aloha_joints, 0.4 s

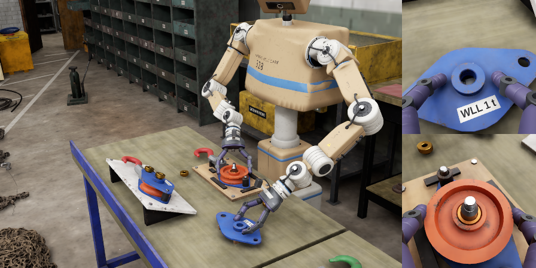R joints 36 6 -81 87 -12 -38 136, 354 137 48, 40 68 -62, 86 -50 0, 103, tips 0 -60 146, 0 60 147. L joints 32 61 -68 79 0 -6 162, 515 437 33, 79 -18 -59, -22 -98 0, 56, tips 0 37 146, 0 -36 147. Torso joints 615. Base. Camera 1146 1408 807, -42 -82 -37, -88 47 -4
[0.557, 1.069, -1.193, 1.380, 0.008, -0.099, 2.824, 0.45, 0.000, 0.037, 0.146, 0.000, -0.036, 0.147, 0.624, 0.105, -1.406, 1.522, -0.201, -0.668, 2.376, 0.82, 0.000, -0.060, 0.146, 0.000, 0.060, 0.147, 0.615, 0.000, 0.000, 0.000]

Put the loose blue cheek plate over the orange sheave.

[0.560, 1.064, -1.194, 1.373, 0.003, -0.095, 2.823, 0.34, 0.000, 0.031, 0.146, 0.000, -0.030, 0.147, 0.623, 0.108, -1.404, 1.526, -0.205, -0.669, 2.380, 0.97, 0.000, -0.070, 0.146, 0.000, 0.070, 0.147, 0.615, 0.000, 0.000, 0.000]
